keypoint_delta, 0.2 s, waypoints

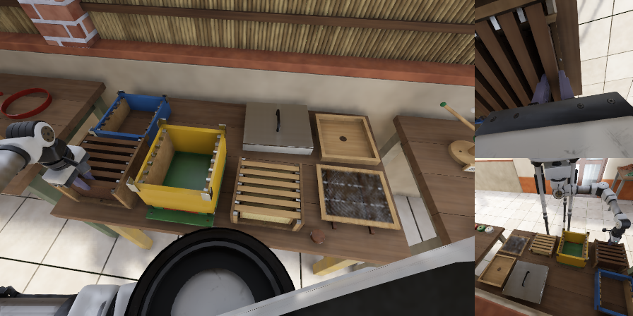R -472 589 324, 0 100 0, -14 0 -99, 20. Base. Head -15 54. Camera 709, 0 81 58, 100 0 0

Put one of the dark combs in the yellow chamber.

R500488500497500481503500519 B500500500
